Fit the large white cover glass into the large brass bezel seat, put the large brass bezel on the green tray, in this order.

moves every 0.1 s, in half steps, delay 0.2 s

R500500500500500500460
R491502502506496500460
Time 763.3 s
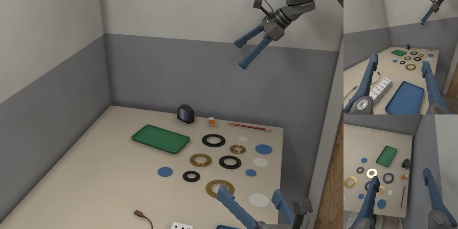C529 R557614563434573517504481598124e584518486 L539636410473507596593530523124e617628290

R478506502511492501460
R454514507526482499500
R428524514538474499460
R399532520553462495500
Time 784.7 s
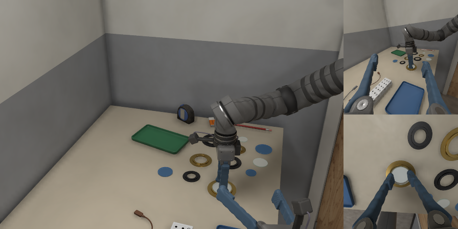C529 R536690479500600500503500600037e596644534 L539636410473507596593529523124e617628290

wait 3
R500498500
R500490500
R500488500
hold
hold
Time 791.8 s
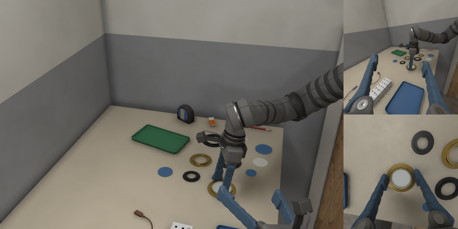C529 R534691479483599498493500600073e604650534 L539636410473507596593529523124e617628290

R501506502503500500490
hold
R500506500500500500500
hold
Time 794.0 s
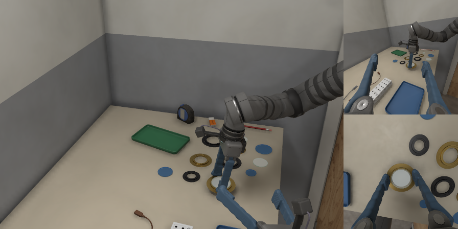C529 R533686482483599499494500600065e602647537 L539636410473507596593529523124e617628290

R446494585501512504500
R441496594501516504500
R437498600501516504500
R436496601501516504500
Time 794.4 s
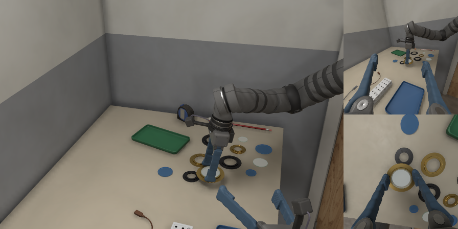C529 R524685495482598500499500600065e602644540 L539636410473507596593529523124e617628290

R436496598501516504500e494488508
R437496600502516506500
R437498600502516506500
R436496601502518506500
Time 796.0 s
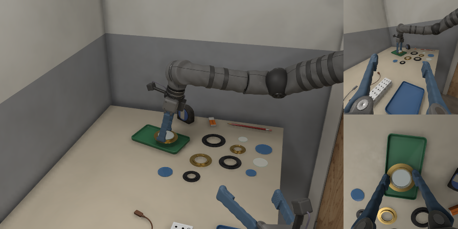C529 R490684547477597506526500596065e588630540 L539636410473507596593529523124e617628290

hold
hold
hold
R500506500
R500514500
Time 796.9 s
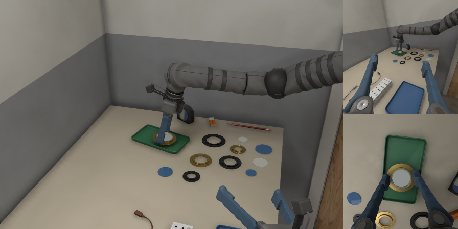C529 R489688548477597506527500596065e588631539 L539636410473507596593529523124e617628290

hold
hold
hold
R500504500500502500510
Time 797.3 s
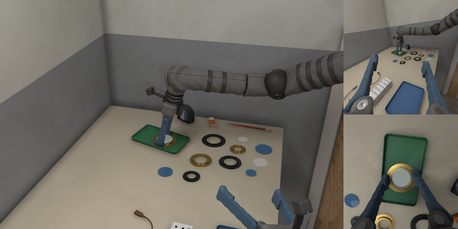C529 R489689548477597506527500596065e588631539 L539636410473507596593529523124e617628290

R500504500500502500507
hold
R500504500500500500500
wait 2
R502498499
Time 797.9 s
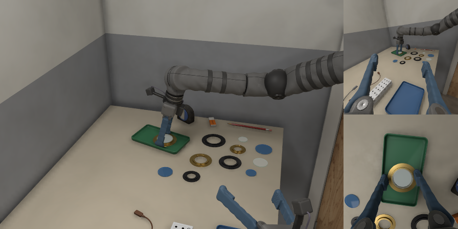C529 R489690548477597507527500596072e588631539 L539636410473507596593529523124e617628290

R502490499
R504472499
R506450498
R519432495
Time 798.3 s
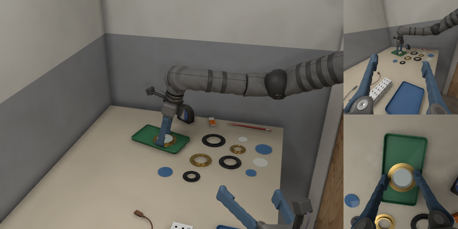C529 R490688548477597507527500596072e588631540 L539636410473507596593529523124e617628290

R538420486
R554420481e535504533
R562426477
R559440477
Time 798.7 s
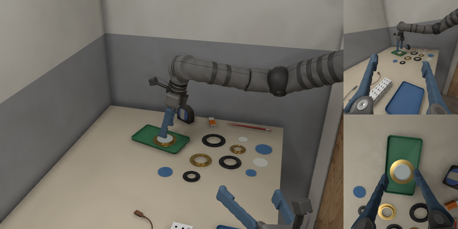C529 R495676546476597507527500596072e592630544 L539636410474507596593529523124e617628290

R553450482
R542464485
R529474488
R518486493
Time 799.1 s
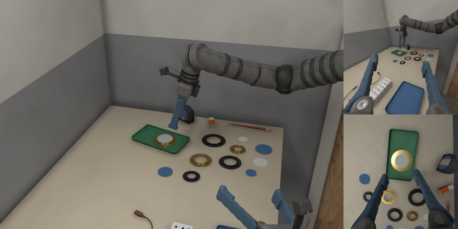C529 R504666543476597507527500596072e598631550 L539636410474507596593529523124e617628290

hold
hold
hold
hold
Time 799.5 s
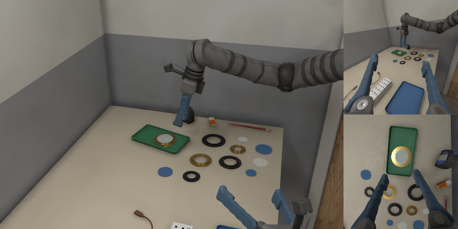C529 R506665542476597507527500596072e599630551 L539636410473507596593529523124e617628290

hold
hold
hold
hold
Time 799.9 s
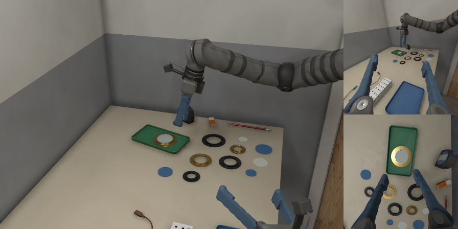C529 R506665542477597507527500596072e599630551 L539636410473507596593529523124e617628290

hold
hold
hold
hold
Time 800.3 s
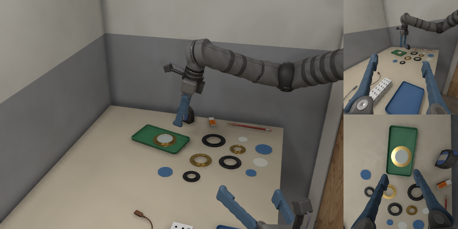C529 R506665542477597507527500596072e599630551 L539636410473507596593529523124e617628290

done
